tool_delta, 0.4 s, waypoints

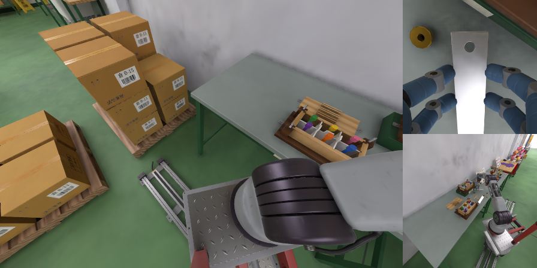R 915 468 55, 0 100 0, 98 0 -20, 31, tips 19 -23 146, 18 24 146, -18 23 146, -18 -23 146. Base. Camera 520, 0 83 56, 100 0 0

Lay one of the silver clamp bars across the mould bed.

R548366437500500527486t500513496i500481494m500481493r500518494 B500500500
